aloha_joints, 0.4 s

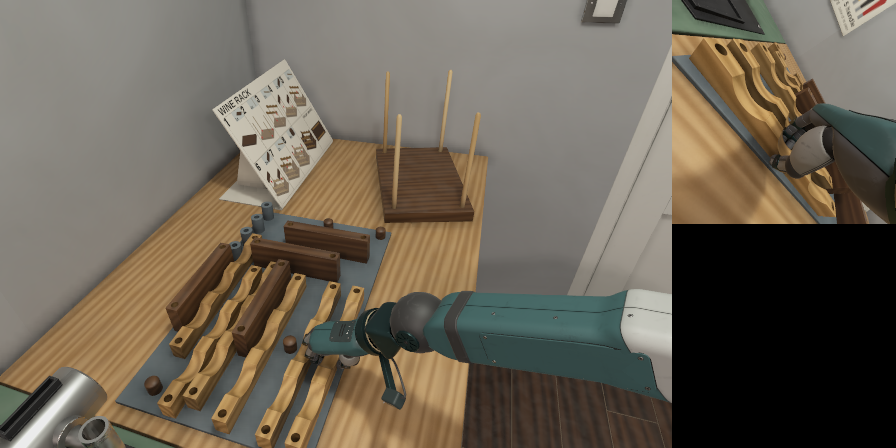R joints -69 68 50 17 -22, 342 750 785, 27 9 -96, 6 99 11, 19, tips 15 36 124, 21 69 125, 5 70 125. Torso joints 527. Base. Camera -78 622 1403, 77 21 -60, 24 -97 -3
[-1.210, 1.180, 0.866, 0.301, -0.380, 0.19, 0.015, 0.036, 0.124, 0.021, 0.069, 0.125, 0.005, 0.070, 0.125, 0.527, 0.000, 0.000, 0.000]

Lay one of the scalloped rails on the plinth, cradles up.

[-1.211, 1.124, 0.876, 0.346, -0.380, 0.04, 0.017, 0.055, 0.116, 0.021, 0.056, 0.121, 0.005, 0.063, 0.122, 0.527, 0.000, 0.000, 0.000]
